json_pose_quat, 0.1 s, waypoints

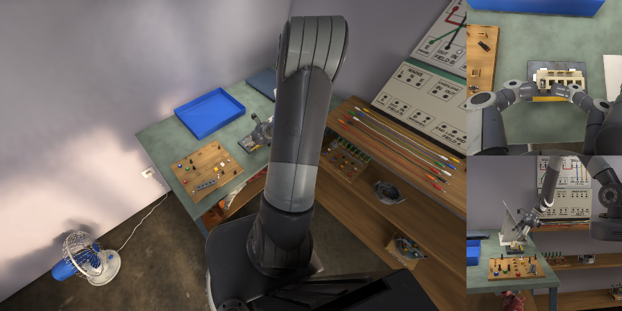R 580 -151 86, 56 16 -81, 32 -95 4, 19, tips 0 -22 158, 30 124 157, 0 20 160, -30 125 157. Camera 20 134 830, 54 -18 -82, -31 -95 0
{"arm": {"position": [0.580, -0.151, 0.086], "rotation": [0.032, -0.938, -0.162, -0.306], "gripper": 0.019, "thumb": [0.000, -0.022, 0.158], "index": [0.030, 0.124, 0.157], "middle": [0.000, 0.020, 0.160], "ring": [-0.030, 0.125, 0.157]}}

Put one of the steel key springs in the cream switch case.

{"arm": {"position": [0.579, -0.152, 0.077], "rotation": [0.046, -0.897, -0.150, -0.413], "thumb": [0.000, -0.023, 0.158], "index": [0.030, 0.124, 0.158]}}
